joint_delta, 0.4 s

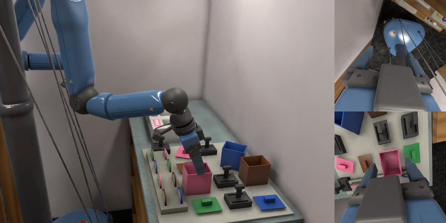R joints 49 -3 109 11 -89 -31, 372 -489 112, 33 -10 -94, -28 -96 0, 80. L joints -4 -45 130 0 -85 4, 165 210 64, 0 0 -100, 0 -100 0, 94. Torso joints 830. Base. Camera -62 -1143 617, 41 82 -40, 90 -44 2

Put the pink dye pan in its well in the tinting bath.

R498498466500537495500 L499500500500500501500
